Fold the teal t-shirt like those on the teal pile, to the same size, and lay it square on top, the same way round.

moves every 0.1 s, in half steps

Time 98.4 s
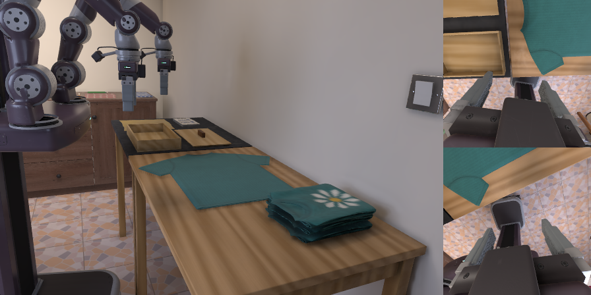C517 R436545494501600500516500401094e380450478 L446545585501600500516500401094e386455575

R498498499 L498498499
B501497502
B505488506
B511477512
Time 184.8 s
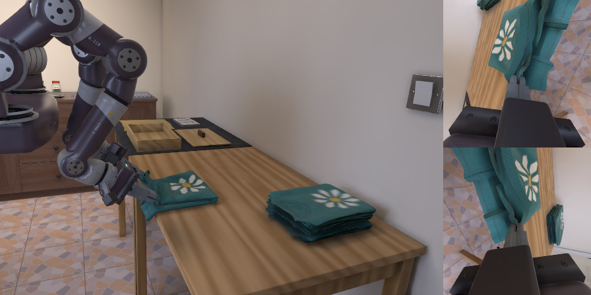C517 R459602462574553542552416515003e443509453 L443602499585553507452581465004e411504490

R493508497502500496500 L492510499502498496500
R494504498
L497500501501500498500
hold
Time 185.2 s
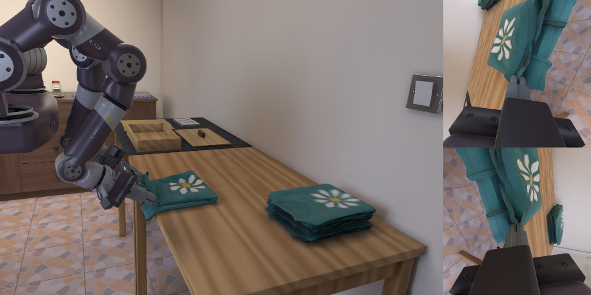C517 R459603462574552542551415515003e443512453 L442603499585552507454582465004e411507489

hold
R498496499501500498510 L498496499500500500510
R498496499501500498519 L498494499500500500518
R497494501 L496494498
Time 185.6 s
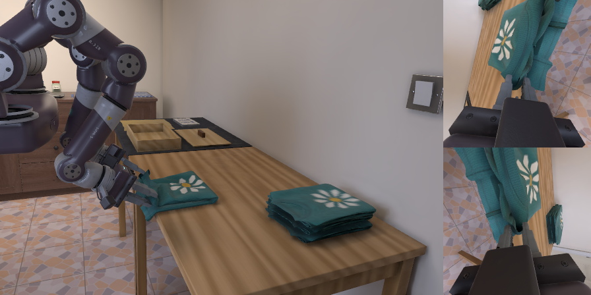C517 R459602462574552542550415515022e443512453 L442602499585552507454582465022e411507488

R496494500 L496494498
Le510502498
R498496499 L497498501
hold
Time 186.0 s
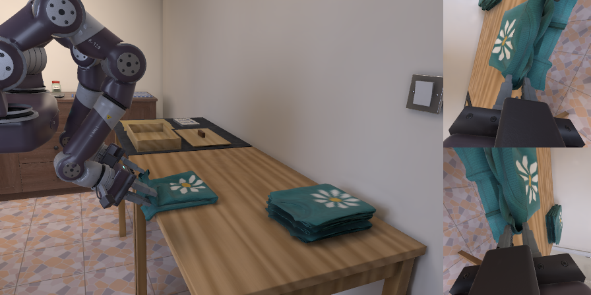C517 R459602462575551542550415515022e442512453 L442602499585552507453582465022e412506488

R498498499500500500503 L498498499500500500503
R494496500 L494496498
R492494499 L492494499
hold
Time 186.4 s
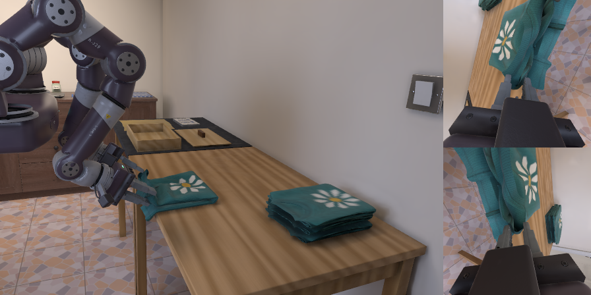C517 R458601462575551542550415515025e442512453 L441601499585552507453581465025e411506487

hold
L498498499
Le546518485
hold
Le547520485
Re510504502 Le546520485
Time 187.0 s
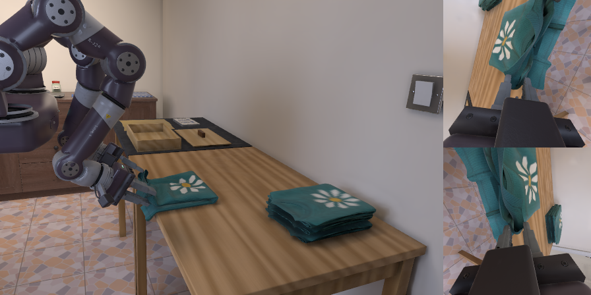C517 R458601462575551542550415515025e442512453 L441601499585552507454582465025e411506487

Re519510506 Le582538471
Re526516511 Le569542475
Re531520513
R496496500e534524517 L496498500
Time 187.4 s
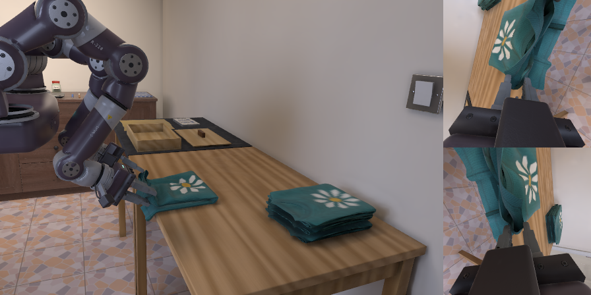C517 R458601462574551543550415515025e443512454 L441601499585552507453581465025e424512482

R492494499e532522516 L492496499
R492496499e506506500 L494496500
hold
L496498498
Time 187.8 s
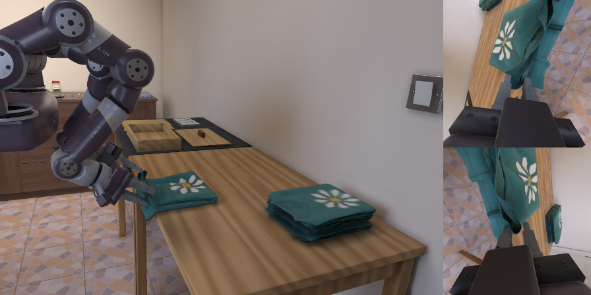C517 R457601461574552543551415515025e447515456 L440601498585552507453581466025e424512481

R497500501500500500500 L498498499498500499500
hold
hold
hold
R498498499
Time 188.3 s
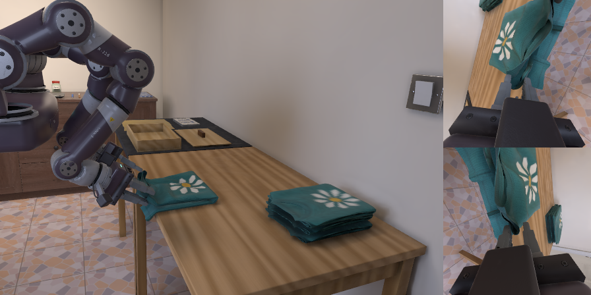C517 R457601461574552543551415515025e446515456 L440601498585552507453581465025e424512482

hold
hold
B495500500
B483500500
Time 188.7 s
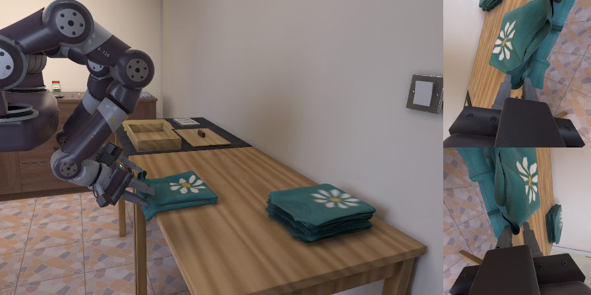C517 R457601461574552543551415515025e446515455 L440601498585552507453581465025e423512481

B470500500
B465500501
B471500501
B484500500
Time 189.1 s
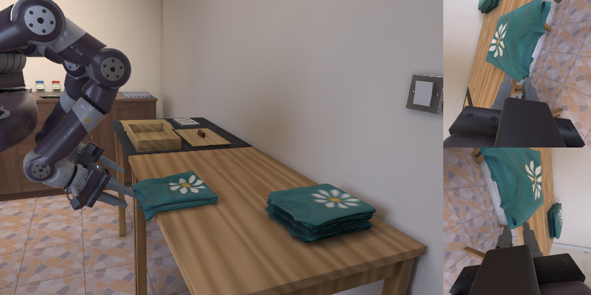C517 R443600456574551543550415515025e434515451 L426600493586551507454582465025e411512476

B490496499
B483490500
B469483500
B458478499
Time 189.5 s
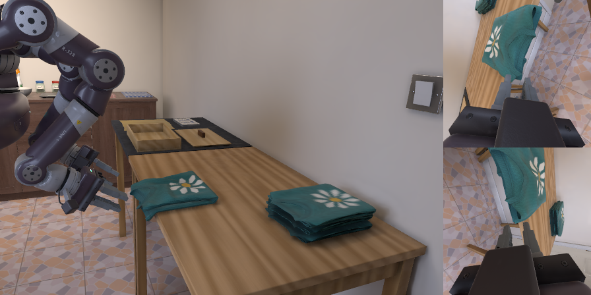C517 R439602450574552542551415515025e427515443 L423601487585552506453581464025e405512469

B453475499
B453475499
B458477499
B468483500
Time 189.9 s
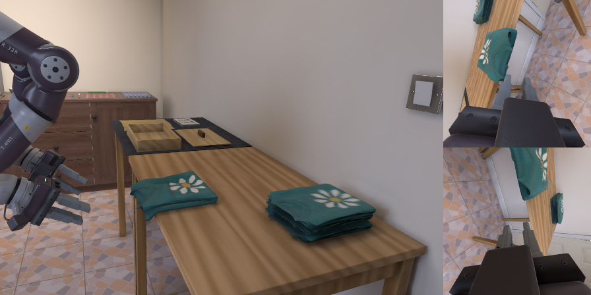C517 R423601431574551543550415514025e413515426 L406600468585551507454581465025e390512452

B481490500
hold
hold
hold
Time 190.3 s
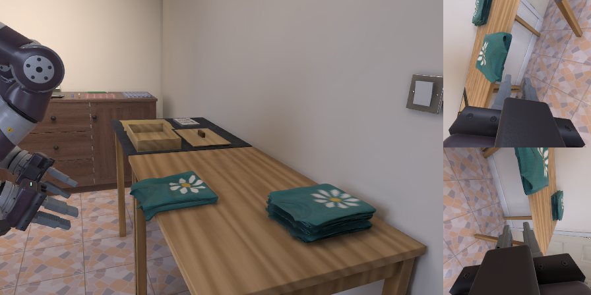C517 R420601427574552542551415515025e409515422 L403601464585552507454581465025e387512448

hold
hold
hold
hold
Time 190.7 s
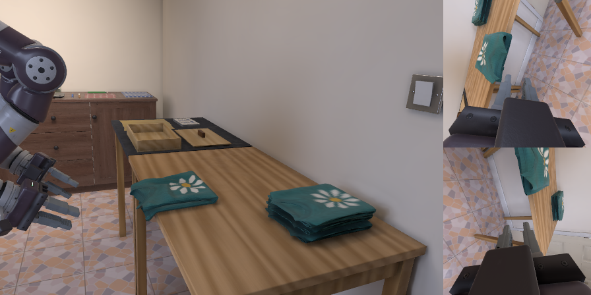C517 R420601427574552542551415515025e409515421 L403601464585552506453581465025e387512447

hold
R505502515502498496509 L507502514504500495509
R511506526504496491521 L514506528510502491521
R517508537505492487500 L518510536513502490500
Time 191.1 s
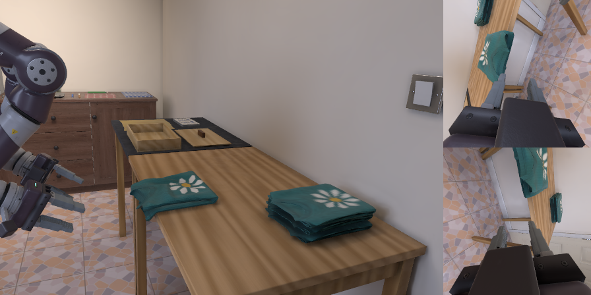C517 R421602430575549544548413514046e408516424 L405601467587549508456584468046e388515452

R520510541504492486514 L522512540514502488514
R522510542504492484500 L526512541515502485500
R524512545507490483515 L530512543518502484515
R527512544507490483500 L532512542518502484500
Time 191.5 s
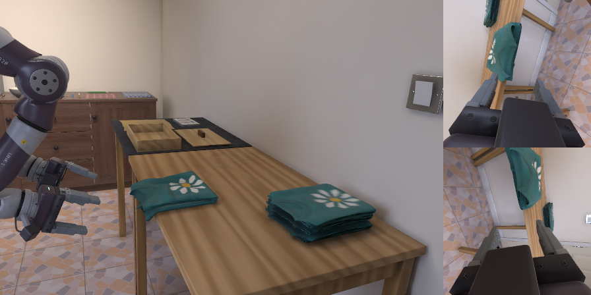C517 R427605440577537551536408513075e406522427 L412605476592538512465591480075e391523465

R529512540507490483506 L534512538518502484506
R529512538507494483500 L535510534514500482500
R532510537508498482505 L534510532510500481505
R531508535506500481500 L533508529508500482500
